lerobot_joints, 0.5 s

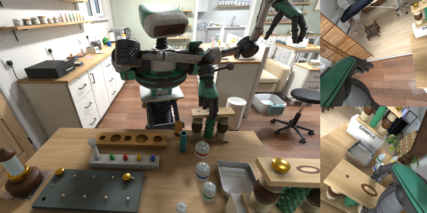R joints 120 -2 -97 98 75 -92 114, 419 144 159, 2 4 -100, 97 -23 1, 65, tips 15 6 124, 24 87 126, 7 87 125, -10 41 63, -22 39 58. L joints 162 83 -94 102 88 -116 30, 342 448 431, 0 0 -100, -95 -30 0, 96, tips 15 12 123, 21 -106 124, 4 -106 125, -13 -107 122, -28 -104 102. Torso joints 236. Base. Camera 949 -157 530, -85 13 -51, 17 99 -2
{"right_j1.pos": 119.7, "right_j2.pos": -2.3, "right_j3.pos": -96.9, "right_j4.pos": 97.5, "right_j5.pos": 75.1, "right_j6.pos": -92.1, "right_j7.pos": 113.6, "right_grip.pos": 68, "right_thumb_x.pos": 15.0, "right_thumb_y.pos": 6.3, "right_thumb_z.pos": 124.3, "right_index_x.pos": 23.7, "right_index_y.pos": 86.6, "right_index_z.pos": 125.7, "right_middle_x.pos": 6.6, "right_middle_y.pos": 87.0, "right_middle_z.pos": 125.4, "right_ring_x.pos": -10.2, "right_ring_y.pos": 40.8, "right_ring_z.pos": 63.3, "right_little_x.pos": -22.0, "right_little_y.pos": 39.4, "right_little_z.pos": 57.9, "left_j1.pos": 161.7, "left_j2.pos": 83.4, "left_j3.pos": -93.9, "left_j4.pos": 102.2, "left_j5.pos": 87.8, "left_j6.pos": -116.1, "left_j7.pos": 29.7, "left_grip.pos": 100, "left_thumb_x.pos": 15.1, "left_thumb_y.pos": 12.0, "left_thumb_z.pos": 123.1, "left_index_x.pos": 21.1, "left_index_y.pos": -105.7, "left_index_z.pos": 124.2, "left_middle_x.pos": 4.0, "left_middle_y.pos": -106.2, "left_middle_z.pos": 125.3, "left_ring_x.pos": -12.5, "left_ring_y.pos": -106.9, "left_ring_z.pos": 121.5, "left_little_x.pos": -28.1, "left_little_y.pos": -104.4, "left_little_z.pos": 102.2, "t1.pos": 236.0, "forward.pos": 0.0, "left.pos": 0.0, "turn_left.pos": 0.0}

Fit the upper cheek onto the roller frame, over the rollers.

{"right_j1.pos": 115.1, "right_j2.pos": -4.6, "right_j3.pos": -94.0, "right_j4.pos": 93.5, "right_j5.pos": 71.4, "right_j6.pos": -94.6, "right_j7.pos": 111.7, "right_grip.pos": 67, "right_thumb_x.pos": 15.1, "right_thumb_y.pos": 6.3, "right_thumb_z.pos": 124.3, "right_index_x.pos": 23.7, "right_index_y.pos": 86.3, "right_index_z.pos": 125.7, "right_middle_x.pos": 6.6, "right_middle_y.pos": 87.2, "right_middle_z.pos": 125.4, "right_ring_x.pos": -10.2, "right_ring_y.pos": 40.8, "right_ring_z.pos": 65.2, "right_little_x.pos": -20.9, "right_little_y.pos": 39.2, "right_little_z.pos": 59.4, "left_j1.pos": 161.6, "left_j2.pos": 83.7, "left_j3.pos": -94.3, "left_j4.pos": 102.5, "left_j5.pos": 87.8, "left_j6.pos": -115.9, "left_j7.pos": 29.8, "left_grip.pos": 100, "left_thumb_x.pos": 15.1, "left_thumb_y.pos": 12.0, "left_thumb_z.pos": 123.1, "left_index_x.pos": 21.1, "left_index_y.pos": -105.7, "left_index_z.pos": 124.2, "left_middle_x.pos": 4.0, "left_middle_y.pos": -106.2, "left_middle_z.pos": 125.3, "left_ring_x.pos": -12.5, "left_ring_y.pos": -106.9, "left_ring_z.pos": 121.5, "left_little_x.pos": -28.1, "left_little_y.pos": -104.4, "left_little_z.pos": 102.2, "t1.pos": 237.9, "forward.pos": 0.1, "left.pos": 0.1, "turn_left.pos": 0.0}
